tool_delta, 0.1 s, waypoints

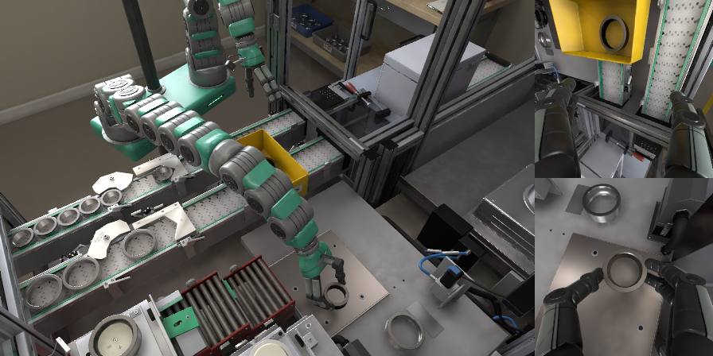R 161 863 374, 47 81 -36, -61 0 -79, 53, tips 0 -34 145, 12 36 147, -12 35 146. L -18 670 910, 28 89 -35, -50 45 74, 126, tips 0 75 146, 12 -74 147, -12 -74 147. Camera 929, 0 76 65, 100 0 0

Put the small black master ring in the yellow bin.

R498469417500500501485t500529490i500473493m500477495 L500500500501500499500t500500499i500500500m500500500
